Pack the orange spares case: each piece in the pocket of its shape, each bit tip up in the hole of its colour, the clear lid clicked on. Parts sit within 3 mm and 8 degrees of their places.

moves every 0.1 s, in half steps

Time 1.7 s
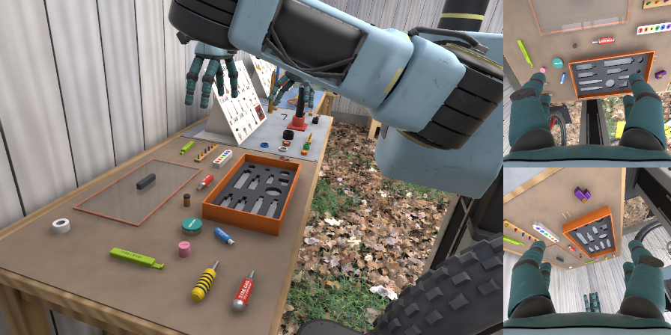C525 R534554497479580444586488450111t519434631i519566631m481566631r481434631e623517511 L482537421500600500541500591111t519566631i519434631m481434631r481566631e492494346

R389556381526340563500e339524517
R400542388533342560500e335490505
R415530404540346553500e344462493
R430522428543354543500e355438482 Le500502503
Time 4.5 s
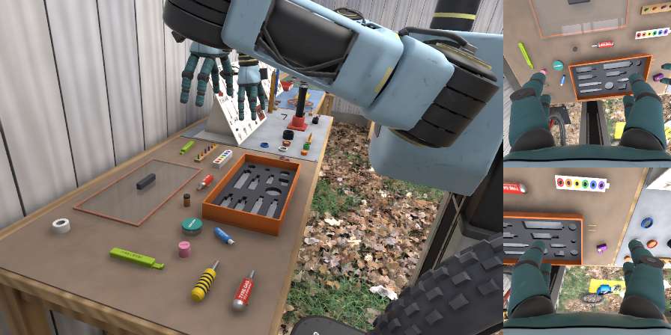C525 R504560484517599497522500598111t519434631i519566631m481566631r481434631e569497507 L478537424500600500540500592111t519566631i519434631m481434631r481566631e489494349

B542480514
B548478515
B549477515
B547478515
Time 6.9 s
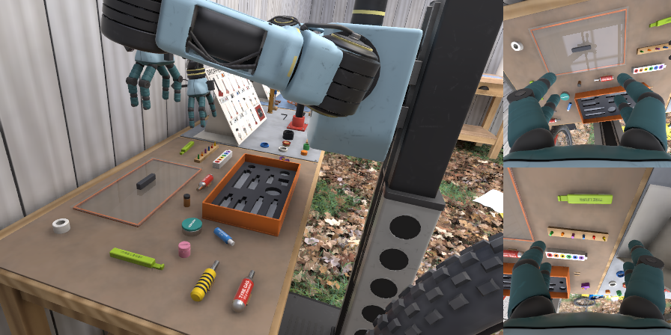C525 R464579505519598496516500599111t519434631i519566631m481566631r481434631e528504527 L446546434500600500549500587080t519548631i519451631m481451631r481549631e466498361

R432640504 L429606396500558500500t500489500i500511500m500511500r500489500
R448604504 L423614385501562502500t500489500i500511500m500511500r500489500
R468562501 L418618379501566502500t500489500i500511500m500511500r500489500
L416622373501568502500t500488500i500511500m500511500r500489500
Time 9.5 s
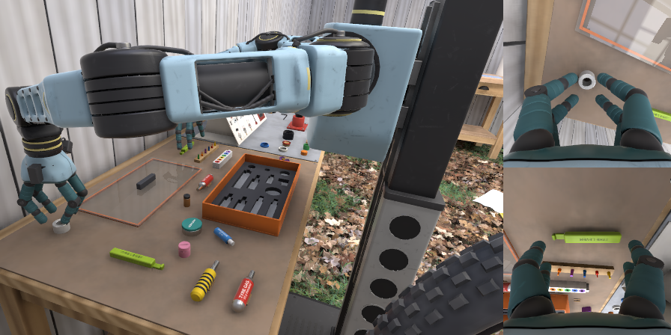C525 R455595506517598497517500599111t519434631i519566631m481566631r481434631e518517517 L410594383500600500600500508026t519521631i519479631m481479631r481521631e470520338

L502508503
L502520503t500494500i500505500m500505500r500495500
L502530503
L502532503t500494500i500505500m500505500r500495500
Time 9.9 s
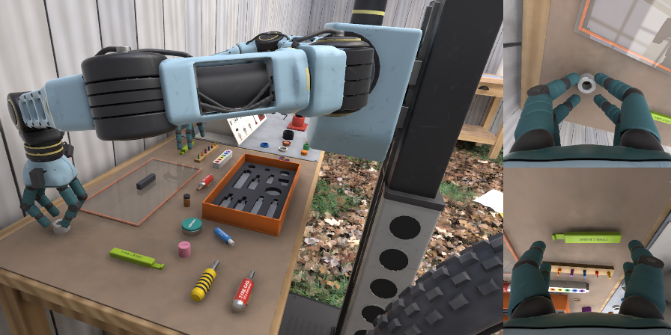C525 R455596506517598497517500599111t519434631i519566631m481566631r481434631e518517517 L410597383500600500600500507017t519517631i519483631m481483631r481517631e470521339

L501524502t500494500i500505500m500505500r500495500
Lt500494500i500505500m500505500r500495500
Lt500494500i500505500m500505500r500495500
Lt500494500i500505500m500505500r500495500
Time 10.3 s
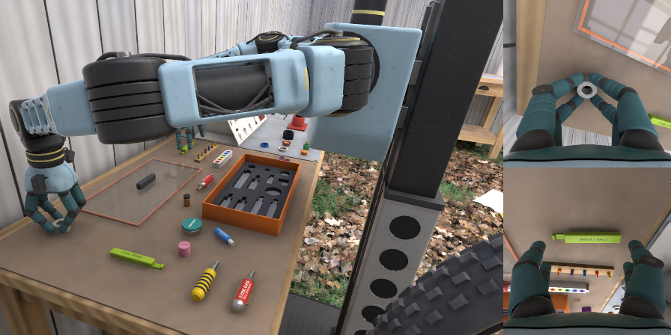C525 R455595506517598497517500599111t519434631i519566631m481566631r481434631e518517517 L410600383500600500600500508005t519510632i519488631m481488631r481512631e470523340

Li500505500m500505500r500495500
Lt500500499i500501500m500499500r500497500
Lt500496498i500505498m500505498r500495498
L504498502t500493496i500509495m500510495r500491495
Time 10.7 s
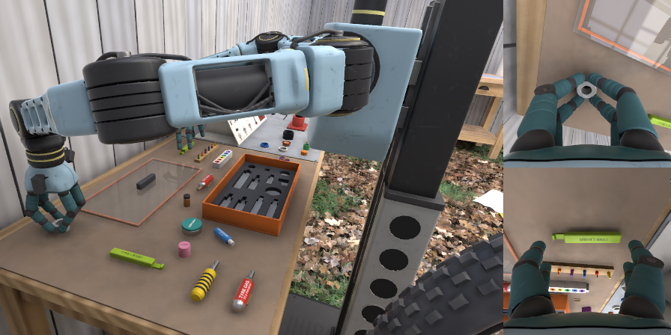C525 R455595506517598497517500599111t519434631i519566631m481566631r481434631e518517517 L410600383500600500600500508002t519508631i519490631m481488631r481510631e470523340

L509496506t500490496i500513494m500515494r500487494
L518492511500502500500m500513494
L536484521r500489495
L551476531500504500500m500509496
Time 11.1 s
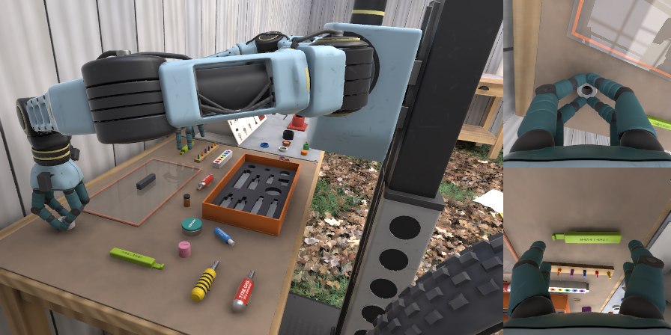C525 R455596506518598497517500599111t519434631i519566631m481566631r481434631e518517517 L413599385500600500600500507000t519505630i519492630m481493629r481506629e470522339

L571470544500506500500
L590464555500508500500
L606460567499508498500
L621458576499510498500
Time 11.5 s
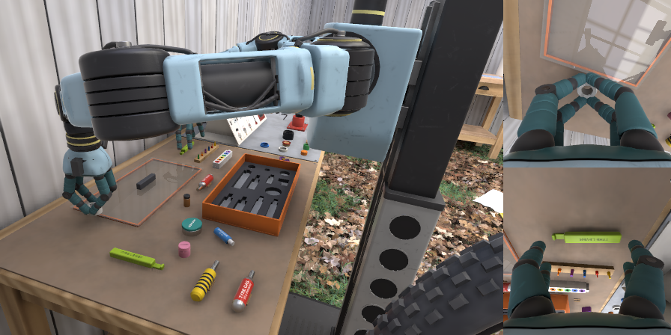C525 R455595506518598497517500599111t519434631i519566631m481566631r481434631e518517517 L426594394499600500600501503000t519504630i519492630m481493629r481506629e471520335

L634458584499510498500e498482501
L646460590500512497500e492482513
L655462595500512497500e486484528
L665468601500512497500e479488546
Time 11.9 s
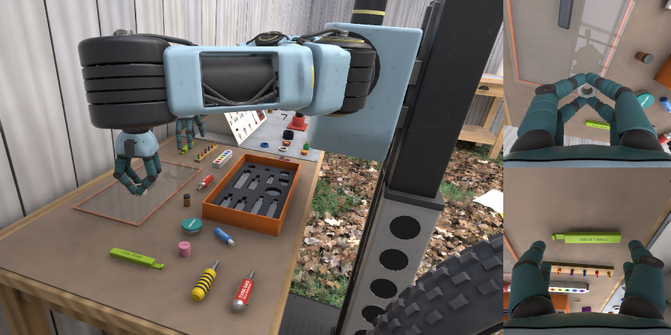C525 R455596506518598497517500599111t519434631i519566631m481566631r481434631e518517517 L447588407499600500600501497000t519505630i519492630m481493630r481506629e471517335

L670474605500514497500
L675482608500514497500
L676492610500514497500
L677500611500514497500
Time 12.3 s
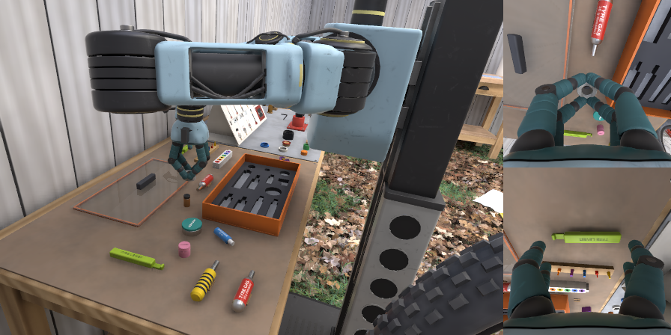C525 R455595506518598497517500599111t519434631i519566631m481566631r481434631e518517517 L473585424499600500599500490000t519505630i519492630m481493630r481506629e467516347

L675508608502514499500
L674512607502514499500
L670514605502514499500
L665516601502514499500
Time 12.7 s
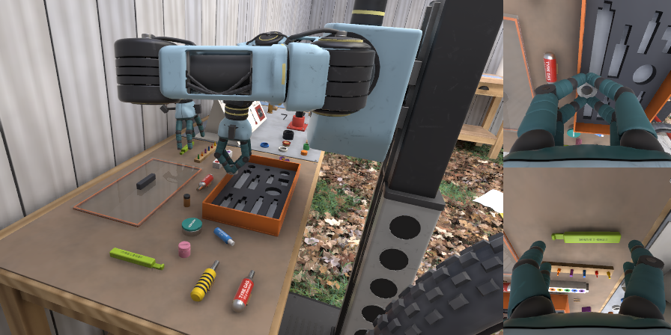C525 R455596506517598497517500599111t519434631i519566631m481566631r481434631e518517517 L498587440499600499598501483000t519505630i519492630m481493630r481506629e465519370

L655516595502512499500
L645516588502512499500
L633516580502510499500
L619516570503510498500
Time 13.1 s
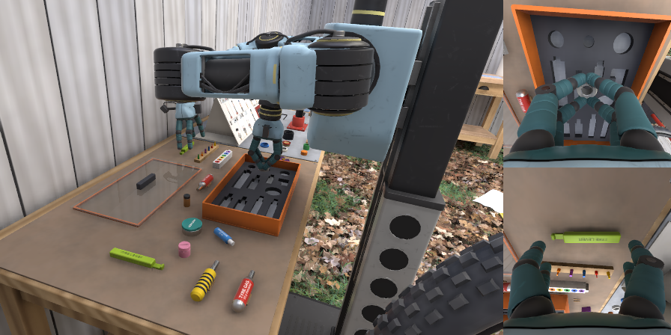C525 R455596506517598497517500599111t519434631i519566631m481566631r481434631e518517517 L519590454499600499597500477000t519505630i519492630m481493630r481506629e471523394

L602514561503508498500
L586512550
L565510539502504499500
L545508526
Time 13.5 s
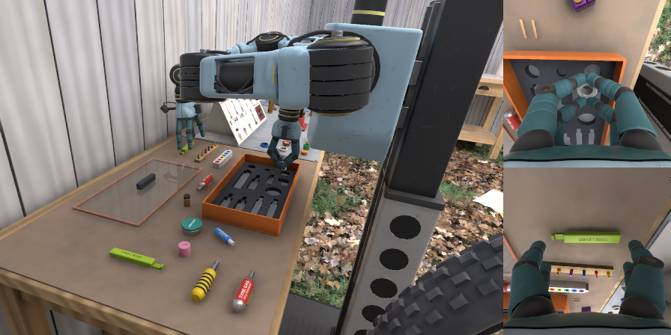C525 R455596506517598497517500599111t519434631i519566631m481566631r481434631e518517517 L532592462500600499596500474000t519505630i519492630m481493630r481506629e480526406

L526504515
hold
hold
hold
hold
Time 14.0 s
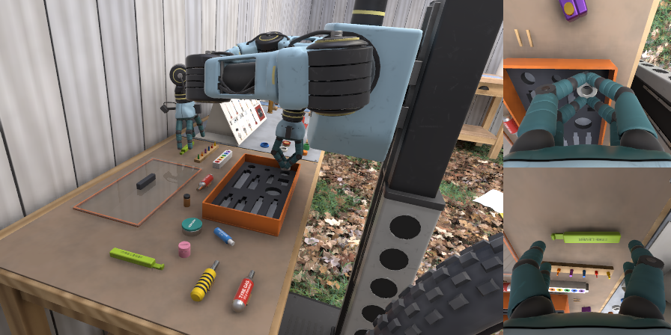C525 R455596506517598497517500599111t519434631i519566631m481566631r481434631e518517517 L534592464500600500596500473000t519505630i519492630m481493630r481506629e482526409

hold
hold
L502500496
hold
L502498496
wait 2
L502504499
L502510499503502500500
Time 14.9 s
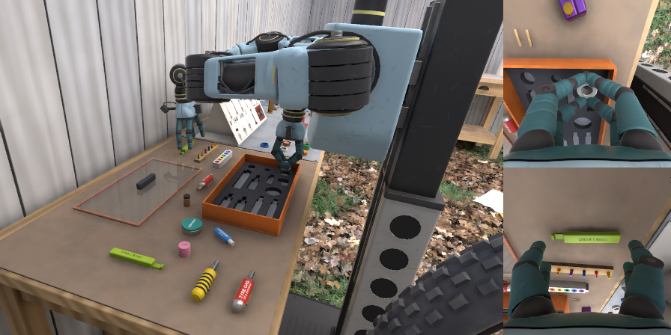C525 R455596506517598497517500599111t519434631i519566631m481566631r481434631e518517517 L534592463500600500596500473000t519505630i519492630m481493630r481506629e482526409

L500520500
L500524500
L499524498
L500522497
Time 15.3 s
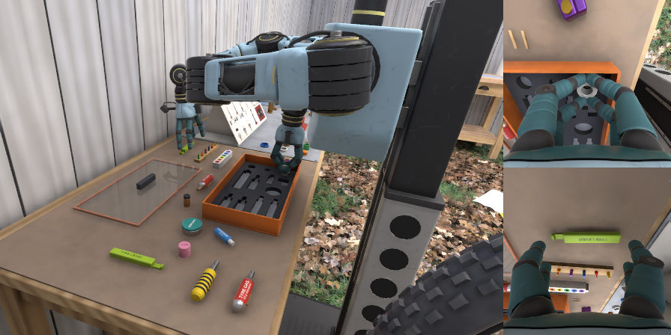C525 R455596506517598497517500599111t519434631i519566631m481566631r481434631e518517517 L534596464500600501596500472000t519505630i519492630m481493630r481506629e482528409

hold
hold
hold
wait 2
R503504498500502500500 Lt499495498i500509497m500508497r500493497
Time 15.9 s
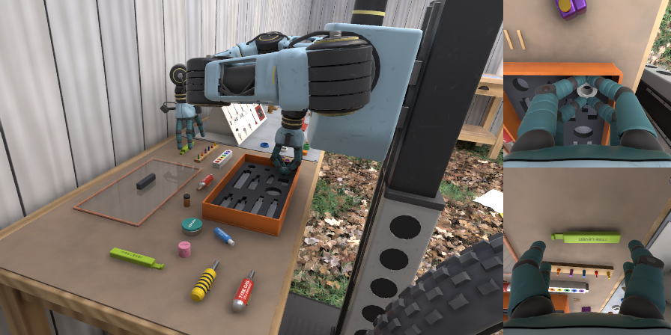C525 R455596506517598497517500599111t519434631i519566631m481566631r481434631e518517517 L534597464500600501596500472000t519505630i519492630m481493630r481506629e482528409

R502510496 Lt499502500i500502499m500501499r500500499
R502520496 Lt499509501i500494501m500493501r500508501
R504526495501502502500 Lt499511501i500491501m500490501r500510501
R503526498 Lt499511501i500490501m500489502r500510502
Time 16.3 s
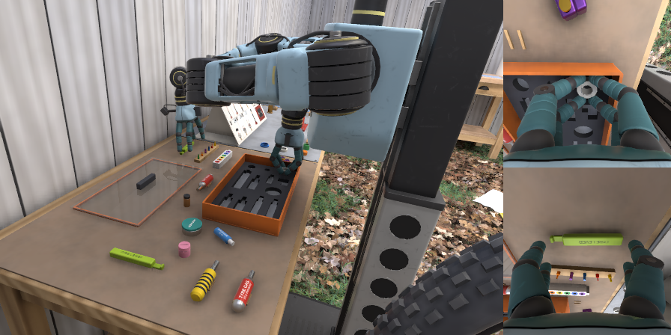C525 R455598506517598497518500598111t519434631i519566631m481566631r481434631e518518517 L534597464500600501596500472007t519512631i519488631m481489630r481512630e482528409

R503520498501502502500 L500496497m500492501
R503514498 L499482496t500502500i500497500m500497500r500502500
R502510496t500506500i500494500m500494500r500506500 L493462490i500500501m500501500
Rt500507501i500496501m500496501r500504501 L479438479t500499500i500501500m500501500
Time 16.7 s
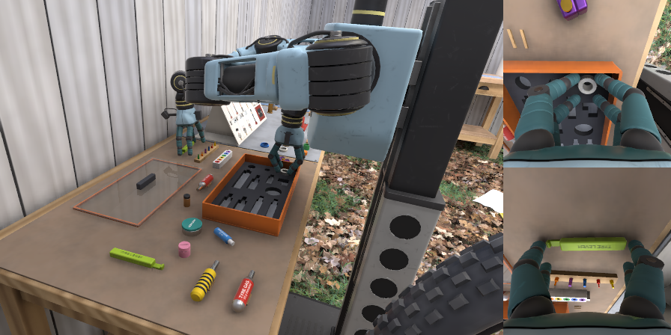C525 R456601506517599497519500598111t519435631i519565631m481565631r481435631e518520516 L534595463500600501596500472019t518518631i519482631m481482631r481517631e482527408

Rt500505501i500492502m500492502r500508502 L461424465m500501500
Rt500507502i500487503m500488503r500512503 L438432444
Rt500508503i500484504m500487503r500513503 L417448427t500506500i500494500m500494500r500506501
Rt500509502i500484503m500488502r500512502 L398470409i500493500m500493500r500507501
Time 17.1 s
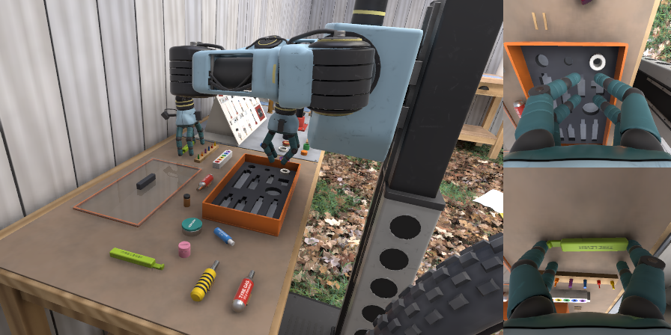C525 R456601506517599497519500598107t519438632i519562632m481553634r481447634e518520516 L526585457500600502596500473019t518518631i519482631m481482631r481517631e475522400

Rt500510502 L386484393m500494500
L376494376
R502498499 L370498362t500501500
R502490499 L372500348
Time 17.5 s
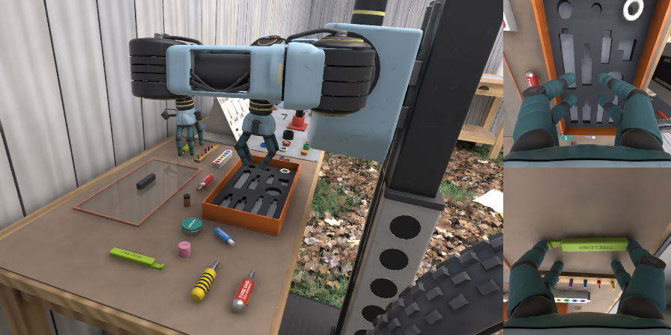C525 R455601506517599497519500598106t518439631i519561632m481547635r481453635e518520516 L508583440500600502596500472030t518523631i519476631m481477631r481523631e465519376

R502478499 L377500335
R502462499 L386500323496502501500
R504450499 L397500315
R504448499e502470506 L413500310
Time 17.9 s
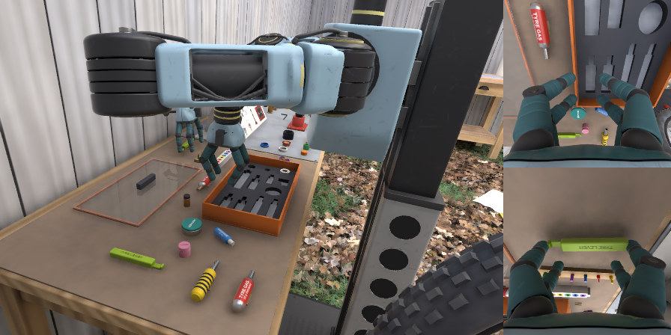C525 R455597506517599497519500598106t518439631i519561632m481546635r481454635e518518517 L489583414500600502596500472030t518523631i519476631m481476631r481523631e469517341

R504454499 L425500306
R503470500 L438500309
L450502312
L461502323
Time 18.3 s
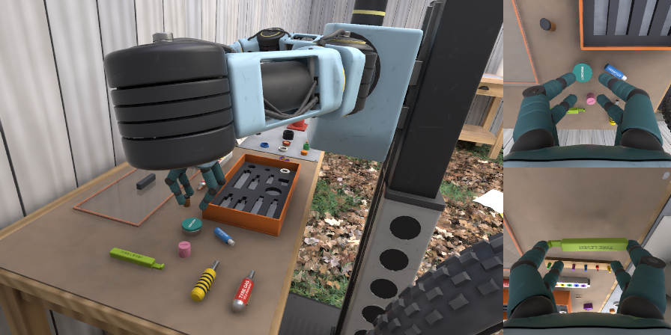C525 R456592506517599497519500598106t518439631i519561632m481546635r481454635e519514518 L478583385500600502596500472030t518523631i519476631m481476631r481523631e491516310

L469500337
R503498500 L477500357
L482500378e617504462
L489500406
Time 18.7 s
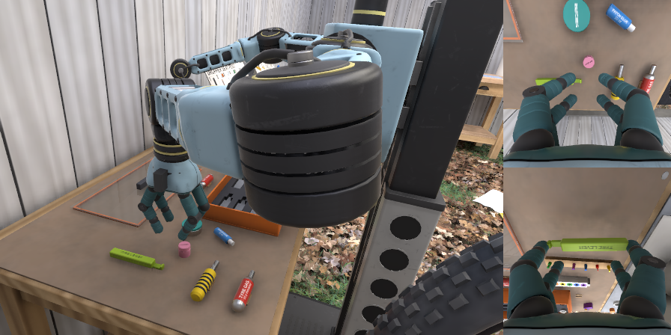C525 R456591506517599497519500598106t518439631i519561632m481546635r481454635e519514518 L473583363500600501596500472030t518523631i519476631m481476631r481523631e515516298

L492500433
L495500461
L498500481498502501500
hold
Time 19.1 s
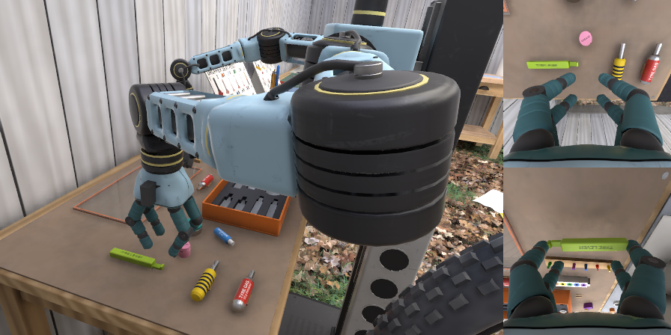C525 R456591506517599497519500598106t518439631i519561632m481546635r481454635e519514518 L472583354500600501596500471030t518523631i519476631m481476631r481523631e522517297

hold
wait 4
L502498503
hold
hold
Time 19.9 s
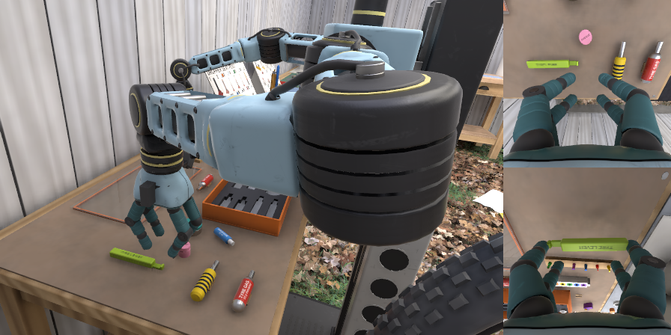C525 R456591506517599497519500598106t518439631i519561632m481546635r481454635e519514518 L472583354500600500596500471030t518523631i519476631m481476631r481523631e522517297

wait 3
R503494500e499496498 Le496496501
R503488500e499490498 L503500500e494492502
R503482500e499484498 Le494484502
R503476500e498478497 Le491476502
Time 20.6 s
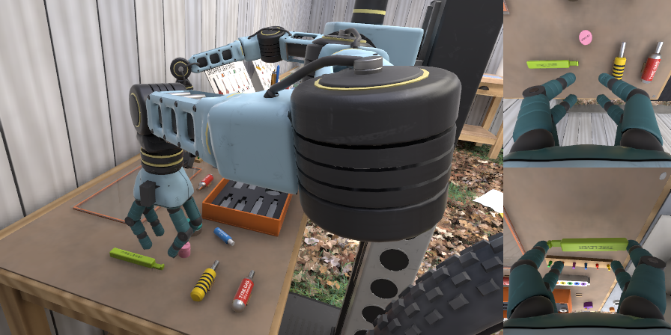C525 R456590506517599497519500598106t518439631i519561632m481546635r481454635e519513518 L472583354500600500596500471030t518523631i519476631m481476631r481523631e522516297

R503470500e498472497 Le488468504
R501464502e498464497 L503500500e487462502
R501456502e499458498 Le484458502
R503452500e499456498 Le482456506
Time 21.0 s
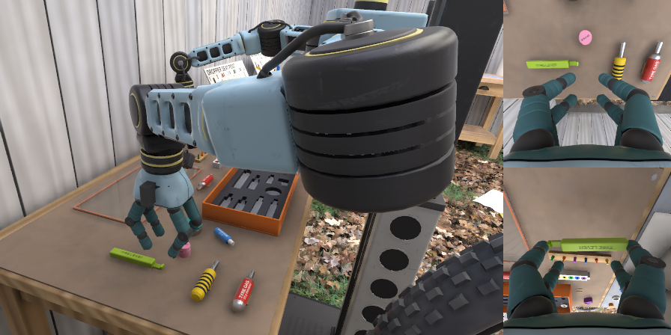C525 R455585506517599497519500598106t518439631i519561632m481546635r481454635e519508518 L472583354500600500596500471031t518523631i519476631m481476631r481523631e520510297

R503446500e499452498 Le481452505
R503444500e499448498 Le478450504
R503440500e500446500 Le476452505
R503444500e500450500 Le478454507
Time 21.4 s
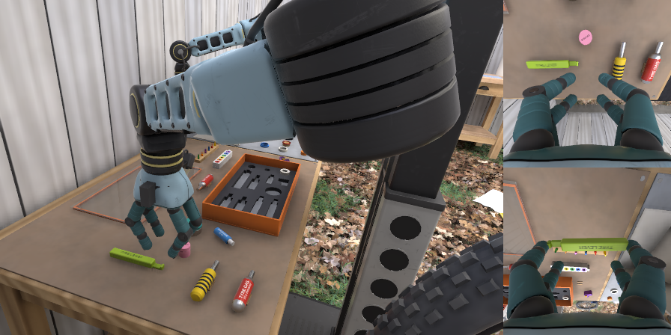C525 R455577506517599497519500598106t518439631i519561632m481546635r481454635e519500518 L472584354500600500596500471031t518523631i519476631m481476631r481523631e517503298

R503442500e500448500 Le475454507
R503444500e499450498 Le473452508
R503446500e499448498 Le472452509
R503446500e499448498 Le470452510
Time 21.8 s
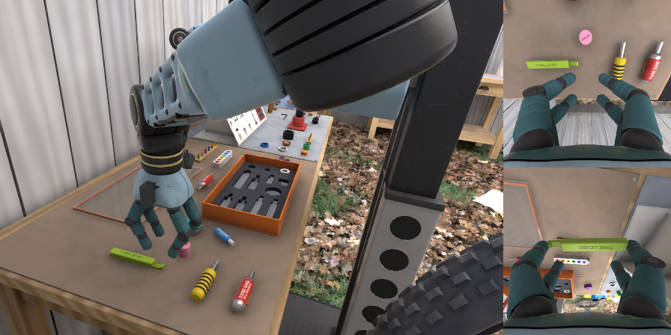C525 R455568505517599497519500598106t518439631i519561632m481546635r481454635e519492518 L472584354500600500596500471031t518523631i519476631m481476631r481523631e514496299

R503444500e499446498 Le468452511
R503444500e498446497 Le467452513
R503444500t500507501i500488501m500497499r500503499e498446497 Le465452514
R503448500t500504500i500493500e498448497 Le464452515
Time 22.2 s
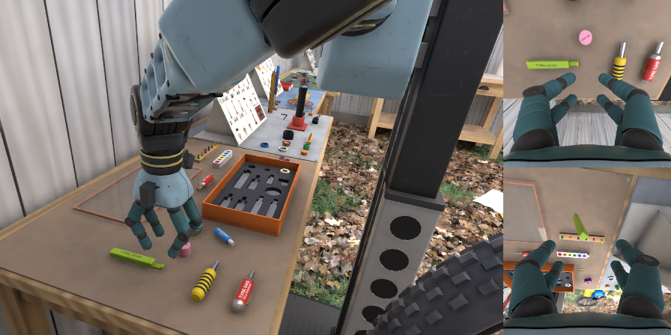C525 R455560505517599497519500598083t518448633i519547634m481546635r481454635e519483518 L472584354500600500596500471031t518523631i519476631m481476631r481523631e509488300

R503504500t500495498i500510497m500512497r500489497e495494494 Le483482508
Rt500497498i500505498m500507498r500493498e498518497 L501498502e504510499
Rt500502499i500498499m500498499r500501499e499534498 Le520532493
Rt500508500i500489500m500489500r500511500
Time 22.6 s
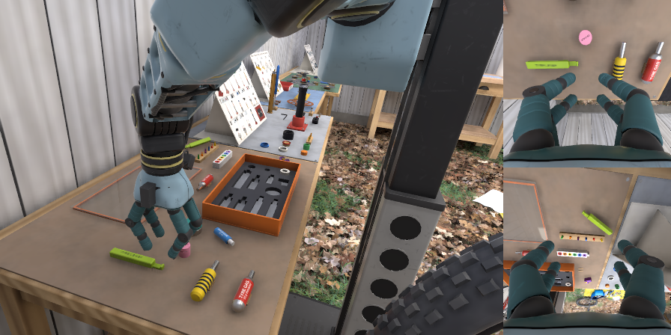C525 R455561505517598497519500598086t518447632i519550633m481550633r481450633e519483518 L472584354500600500596500471031t518523631i519476631m481476631r481523631e508487301

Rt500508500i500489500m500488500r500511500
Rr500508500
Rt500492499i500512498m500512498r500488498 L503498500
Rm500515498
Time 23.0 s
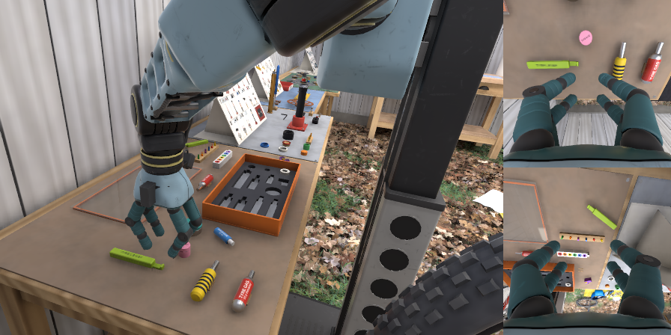C525 R455561505517599497519500598072t518453632i519542632m481541633r481458633e519484518 L472584354500600500596500471031t518523631i519476631m481476631r481523631e510489300

hold
hold
R504512505500490503500t500511500i500489500m500489500r500510500
R503528510501476504500t500512500m500488500
